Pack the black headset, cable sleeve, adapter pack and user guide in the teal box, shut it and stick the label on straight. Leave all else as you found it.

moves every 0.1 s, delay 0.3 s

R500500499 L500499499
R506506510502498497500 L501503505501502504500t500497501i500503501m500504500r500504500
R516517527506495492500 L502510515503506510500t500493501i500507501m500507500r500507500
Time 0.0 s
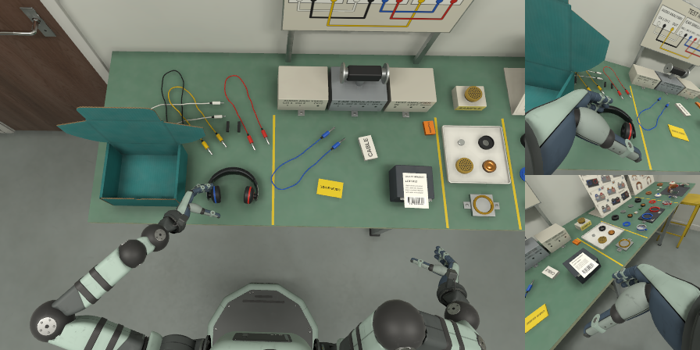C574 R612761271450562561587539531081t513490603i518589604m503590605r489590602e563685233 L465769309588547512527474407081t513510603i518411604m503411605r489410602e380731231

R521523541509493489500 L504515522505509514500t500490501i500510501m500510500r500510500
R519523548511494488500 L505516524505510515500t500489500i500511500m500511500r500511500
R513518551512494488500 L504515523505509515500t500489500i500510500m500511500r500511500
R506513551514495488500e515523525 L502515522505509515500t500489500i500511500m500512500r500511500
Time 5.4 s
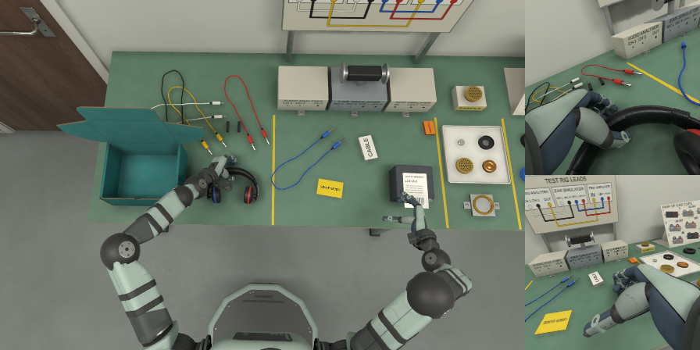C574 R599777308435557549560500580066t513490603i514589604m504546587r491547592e585701246 L476811344550587499499500400040t513487605i518435605m503435605r490434602e414733270

Rm500500498r500500495
Rm500500499r500501496 Lt500496500i500504500m500503500r500504500
Lt500494500i500505500m500505500r500505500
Li500505500r500505500
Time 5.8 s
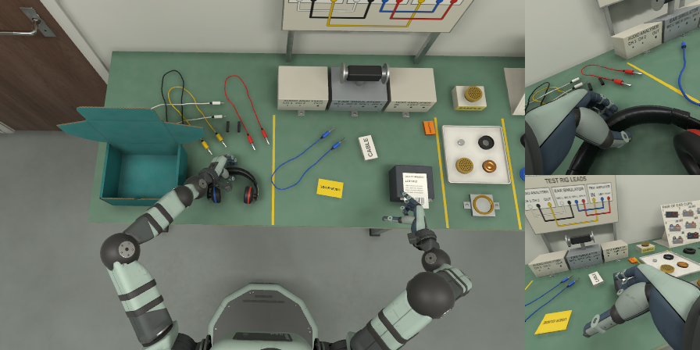C574 R599777308435557549560500580061t513489603i513589604m505537563r492533559e585701246 L476811344550587499499500400040t513487605i518435605m503435605r490434602e414733270

Lt500494500i500505500m500505500r500505500
Lt500495500i500505500m500505500r500505500
Lt500495500i500505500m500505500r500505500
Lt500494500i500505500m500505500r500505500
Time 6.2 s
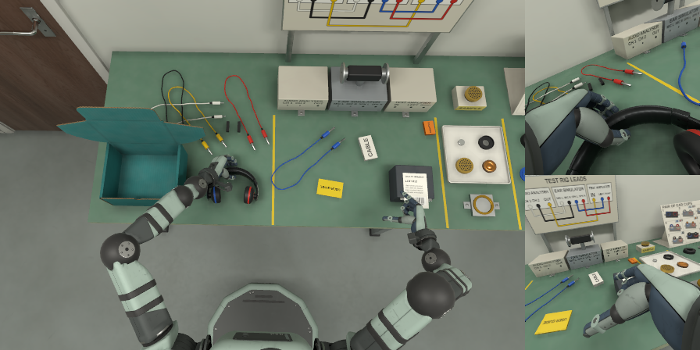C574 R599777308435557549560500580061t513489603i513589604m505537563r492534556e585701246 L476811344550587499499500400030t513482605i518439605m504439605r490439602e414733270

Lt500495499i500505500m500505500r500505500
Lt500500499i500505500m500505500r500505500
Li500506500m500505500r500505500
Li500501500m500505500r500505500
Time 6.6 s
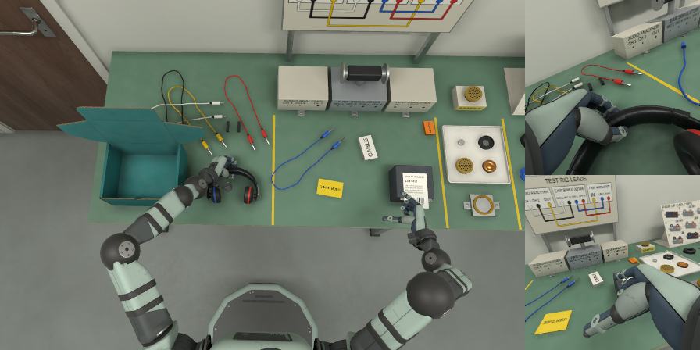C574 R599777308435557549560500580061t513489603i513589604m505537563r492534556e585701246 L476811344550587499499500400019t513477605i518445605m504445605r490445602e414733270

Lm500505500r500505500
Li500500499m500501500r500506500
Lt501486496i500510497m500503498
Lt503473490i499517494m500506496
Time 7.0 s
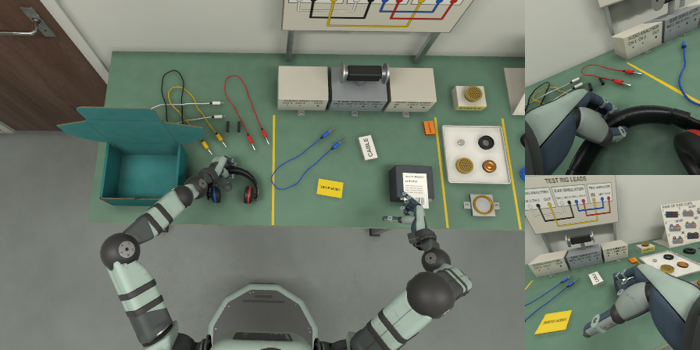C574 R599777308435557549560500580061t513489603i513589604m505537563r492534556e585701246 L476811344550587499499500400016t513478604i518449606m504450606r490451602e414733270

Lt504464484i499521491m500509495r501506497
R494503495499497498500t500503501i500497501e501499498 L499491498t504466484r501507497
R483511488497492493500t500507501i500493501e500496496 L499476498t504466484m501510496
R475516484495488489500t500509499i500490498e495497501 L498462496501499497500i500521490r501505498e491485490
